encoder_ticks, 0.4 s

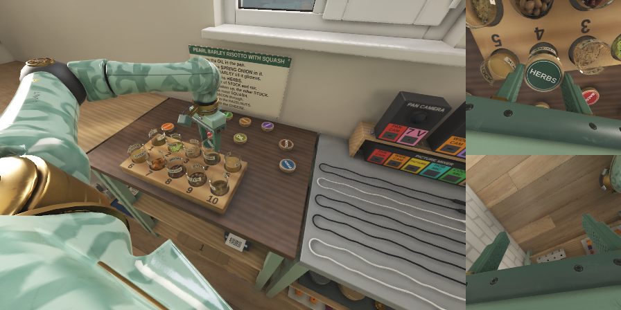R joints 57 115 -128 102 117 -14 -37, 29 -605 729, 0 -1 -100, -1 100 -1, 110. L joints 111 75 -103 113 124 -104 65, 436 383 938, 0 0 -100, 10 100 0, 54. Torso joints 272. Base. Head 40 45. Camera 156 52 1310, 54 45 -71, 64 -77 0
2701,3362,592,3208,3383,1888,1626,110,3311,2904,873,3338,3458,864,2786,54,272,0,0,2048,2504,2561

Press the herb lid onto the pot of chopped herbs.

2701,3362,592,3208,3383,1888,1626,110,3284,2903,870,3336,3424,900,2770,40,272,0,0,2048,2503,2561
